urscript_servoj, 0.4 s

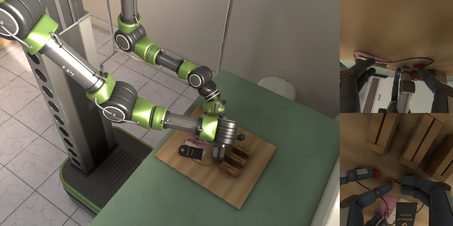R joints -24 32 54 40 -91 83, 567 73 832, 0 0 -100, 50 -87 0, 14, tips 0 -16 130, 12 15 131, -12 15 131. L joints -1 -11 102 16 -37 -136, 524 104 852, 34 -67 -66, 85 51 -8, 90, tips 0 54 145, 12 -53 147, -12 -53 147. Torso joints 671. Base. Camera 786 -572 1865, -35 52 -78, 82 58 1
servoj([-0.4200, 0.5608, 0.9446, 0.6928, -1.5838, 1.4537]) # right
rq_move(226) # right
set_thumb([0.000, -0.016, 0.130]) # right
set_index([0.012, 0.015, 0.131]) # right
set_middle([-0.012, 0.015, 0.131]) # right
servoj([-0.0138, -0.1971, 1.7849, 0.2880, -0.6407, -2.3779]) # left
rq_move(73) # left
set_thumb([0.000, 0.054, 0.145]) # left
set_index([0.012, -0.053, 0.147]) # left
set_middle([-0.012, -0.053, 0.147]) # left
set_torso([0.671])
set_base([0.000, 0.000, 0.0000])

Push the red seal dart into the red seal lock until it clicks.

servoj([-0.4191, 0.5659, 0.9185, 0.6958, -1.5662, 1.4404]) # right
rq_move(227) # right
servoj([-0.0123, -0.1881, 1.7680, 0.2952, -0.6598, -2.3767]) # left
rq_move(76) # left
set_thumb([0.000, 0.052, 0.147]) # left
set_middle([-0.012, -0.052, 0.147]) # left
set_base([0.000, 0.000, -0.0001])
